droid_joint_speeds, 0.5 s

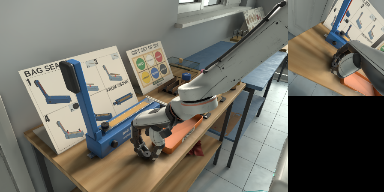R joints -39 17 121 -72 29 88, 537 303 721, 0 0 -100, 100 0 0, 18, tips 21 42 177, 34 82 178, 8 80 178, -14 61 80, -31 59 72. Torso joints 346. Camera 230 710 1222, 55 -68 -49, -77 -63 2

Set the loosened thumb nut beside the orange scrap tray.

[0.00, 0.00, 0.00, 0.00, 0.00, 0.00, 0.79, 0.000, -0.024, 0.003, 0.001, 0.018, 0.002, 0.000, 0.016, 0.003, 0.000, -0.004, 0.000, 0.000, 0.000, 0.000, 0.000]
